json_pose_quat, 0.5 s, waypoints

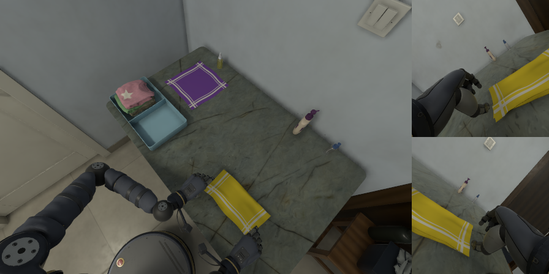R 575 -138 71, 57 0 -82, 82 0 57, 26, tips 15 19 124, 15 75 126, 6 43 74, -10 40 66, -21 39 60. L 575 112 70, 57 0 -82, -82 1 -57, 26, tips 15 -19 125, 15 -76 125, 6 -44 74, -10 -40 66, -21 -39 60. Base. Camera 469 -21 876, 27 35 -90, 76 -65 -2
{"right": {"position": [0.575, -0.138, 0.071], "rotation": [0.211, 0.675, 0.674, 0.213], "gripper": 0.026, "thumb": [0.015, 0.019, 0.124], "index": [0.015, 0.075, 0.126], "middle": [0.006, 0.043, 0.074], "ring": [-0.010, 0.040, 0.066], "little": [-0.021, 0.039, 0.060]}, "left": {"position": [0.575, 0.112, 0.070], "rotation": [0.212, -0.672, 0.677, -0.212], "gripper": 0.026, "thumb": [0.015, -0.019, 0.125], "index": [0.015, -0.076, 0.125], "middle": [0.006, -0.044, 0.074], "ring": [-0.010, -0.040, 0.066], "little": [-0.021, -0.039, 0.060]}, "base": [0.000, 0.000, 0.000]}

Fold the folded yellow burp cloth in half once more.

{"right": {"position": [0.578, -0.136, 0.071], "rotation": [0.196, 0.659, 0.697, 0.204], "gripper": 0.018, "thumb": [0.015, 0.023, 0.124], "index": [0.015, 0.068, 0.126]}, "left": {"position": [0.578, 0.109, 0.071], "rotation": [0.202, -0.679, 0.677, -0.200], "gripper": 0.018, "thumb": [0.015, -0.024, 0.124], "index": [0.015, -0.072, 0.125], "middle": [0.006, -0.044, 0.075], "little": [-0.022, -0.039, 0.059]}}
